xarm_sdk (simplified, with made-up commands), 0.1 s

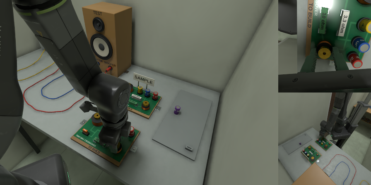R 331 84 845, 0 0 -100, 70 71 0, 34. Base. Camera 243 -175 1310, 40 64 -66, 87 -50 5
arm.set_servo_cartesian([330.7, 84.2, 845.5, 180.0, 0.1, 135.6])
arm.set_gripper_position(260)
base.move(0.0, 0.0, 0.0)

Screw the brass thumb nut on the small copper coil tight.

arm.set_servo_cartesian([330.3, 84.1, 846.0, 180.0, 0.1, 165.6])
base.move(-0.1, 0.1, 0.0)
